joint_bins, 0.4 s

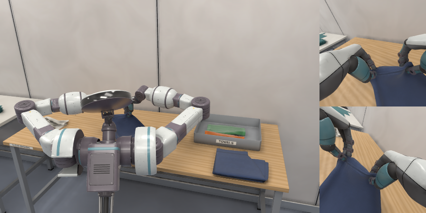R joints 136 42 -93 102 82 -50 36, 818 -24 926, -1 19 -98, 85 52 9, 5, tips 23 48 151, 30 74 154, 6 73 153. L joints -41 133 86 121 54 -84 115, 768 103 944, 25 -27 -93, -85 -52 -7, 5, tips 22 -47 151, 29 -71 154, 6 -74 154. Torso joints 253. Base. Camera -1067 -257 1799, 92 0 -40, -1 -100 -2

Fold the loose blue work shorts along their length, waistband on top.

137 135 131 136 133 124 133 0 128 128 128 128 128 128 128 128 128 139 131 135 132 136 117 125 2 128 128 128 128 128 128 128 128 128 128 128 128 128
